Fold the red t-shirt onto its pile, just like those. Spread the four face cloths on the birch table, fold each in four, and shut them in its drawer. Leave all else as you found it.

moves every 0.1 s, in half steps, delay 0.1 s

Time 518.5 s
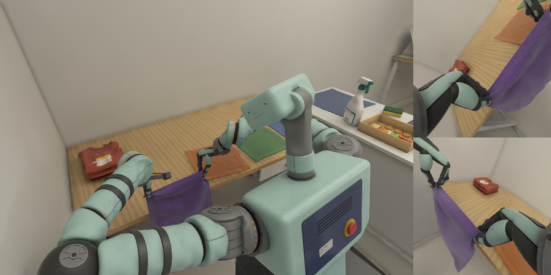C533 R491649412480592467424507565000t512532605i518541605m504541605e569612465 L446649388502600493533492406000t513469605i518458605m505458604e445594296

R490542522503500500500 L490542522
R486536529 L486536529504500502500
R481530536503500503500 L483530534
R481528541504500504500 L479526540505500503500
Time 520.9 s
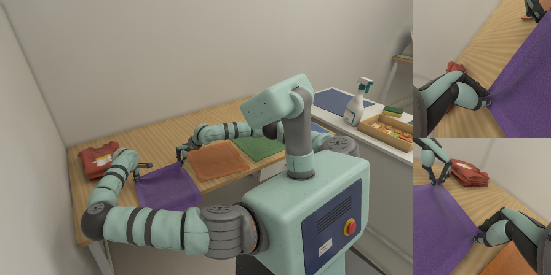C533 R463676462479595476424500565000t512532605i518541605m504541605e565633462 L418676439501600499533499406000t513469605i518458606m505458604e431624343

R501498501
hold
hold
E501502
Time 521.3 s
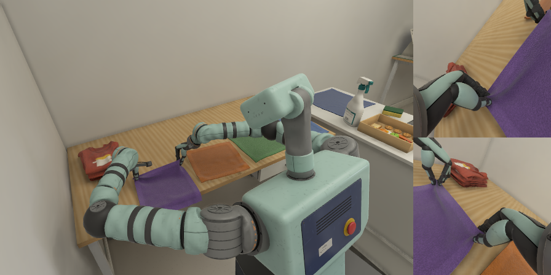C533 R462676464479595476424500565000t512532605i518541605m504541605e564633461 L417676440500600500533499406000t513469605i518458606m505458604e431625345

E503518
E507543
E511564
E511567
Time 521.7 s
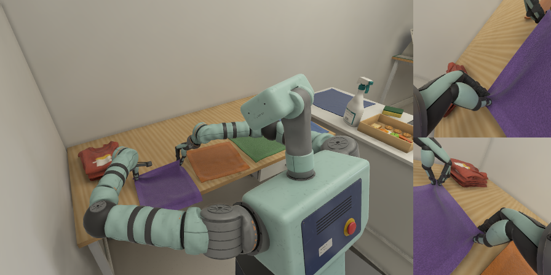C533 R462676464479595476424500565000t512532605i518541605m504541605e564633461 L417676440500600500533499406000t513469605i518458606m505458604e431625345

E508548
R504496499502500499500
hold
R502496499
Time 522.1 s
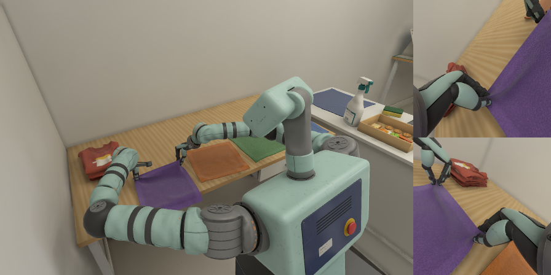C533 R462676464480595476424500565000t512532605i518541605m504541605e564633461 L417676440500600500533500406000t513469605i518458606m505458604e431625345

hold
hold
hold
R501496504 L499496506
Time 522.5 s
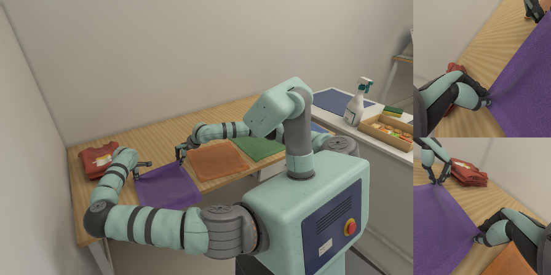C533 R462676464480595477424500565000t512532605i518541605m504541605e564633461 L417676440500600500533500406000t513469605i518458606m505458604e431625345

R497498513 L496498511
R494500518502500499500 L496500514
R494500521503500497500 L494500515501500502500
R491502520505500496500 L493502516
